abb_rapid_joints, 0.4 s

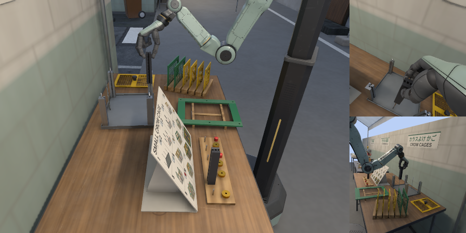R joints -20 16 118 22 -98 2, 532 289 317, -16 25 -96, 83 56 1, 23, tips 19 36 148, 31 77 150, 8 77 150, -13 52 68. Torso joints 744. Base. Camera -148 1260 737, 40 -74 -55, -87 -49 3
MoveAbsJ [-20.4,16.2,117.9,22.1,-98.0,2.5], vmax, fine, tool0;
g_MoveTo 22.7;
Set_thumb [19.4,35.5,148.4];
Set_index [30.9,77.4,149.9];
Set_middle [7.8,77.3,149.8];
Set_ring [-13.4,52.2,67.6];
Set_torso [744.4];
Set_base [0.0,0.0,0.0];

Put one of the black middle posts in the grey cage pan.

MoveAbsJ [-20.4,12.2,114.2,21.9,-90.8,-0.5], vmax, fine, tool0;
g_MoveTo 8.1;
Set_thumb [20.4,52.5,143.4];
Set_index [28.9,67.4,146.9];
Set_middle [7.4,69.1,146.6];
Set_ring [-13.3,52.3,67.6];
